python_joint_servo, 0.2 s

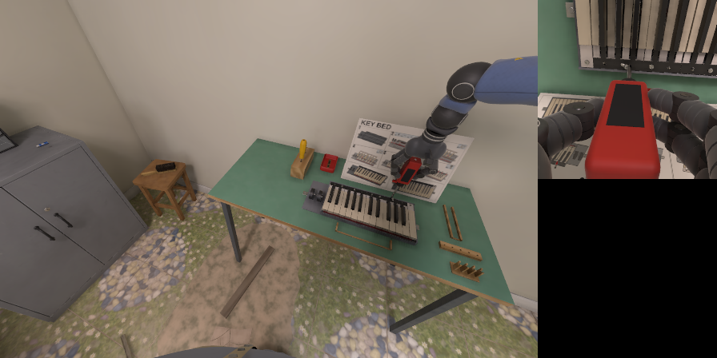R joints 120 49 -128 104 -68 6 64, 798 -406 185, 16 -5 -99, 23 97 -1, 36, tips 0 -30 176, 15 28 177, -15 28 177. Torso joints 688. Base. Camera 131 2 705, 71 14 -69, 19 -98 -1
arm.servo_j([2.089, 0.850, -2.239, 1.807, -1.181, 0.097, 1.125])
arm.gripper.move(0.036)
arm.move_thumb(0.000, -0.030, 0.176)
arm.move_index(0.015, 0.028, 0.177)
arm.move_middle(-0.015, 0.028, 0.177)
torso.move(0.688)
base.move(0.000, 0.000, 0.000)

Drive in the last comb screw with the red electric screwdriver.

arm.servo_j([2.090, 0.848, -2.240, 1.808, -1.183, 0.094, 1.126])
arm.gripper.move(0.021)
arm.move_thumb(0.000, -0.002, 0.165)
arm.move_index(0.015, 0.006, 0.170)
arm.move_middle(-0.015, 0.007, 0.170)
